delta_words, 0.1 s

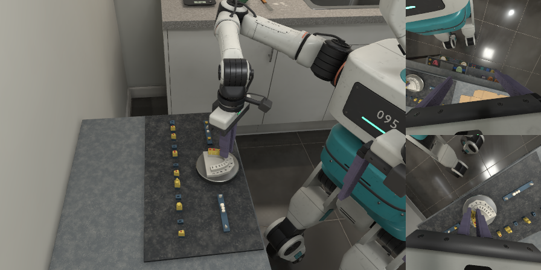R 84 653 609, 1 100 0, -55 1 -83, 14. L 319 491 293, 0 100 0, 51 0 -86, 128. Camera 1584, 2 70 72, 100 -3 0

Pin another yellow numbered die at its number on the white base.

R down 4 close 6 L right 0
